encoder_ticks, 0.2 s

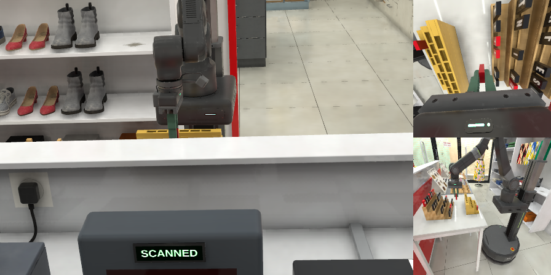R joints -7 41 85 0 54 -82, 573 -1 135, 0 0 -100, 100 -2 0, 11. Torso joints 475. Base. Camera 2020 252 751, -91 -10 -40, -9 99 -5
1966,2515,3016,2047,2658,1117,11,475,0,0,2048

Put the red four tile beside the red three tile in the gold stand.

1943,2444,3102,2048,2645,1135,7,475,0,0,2048
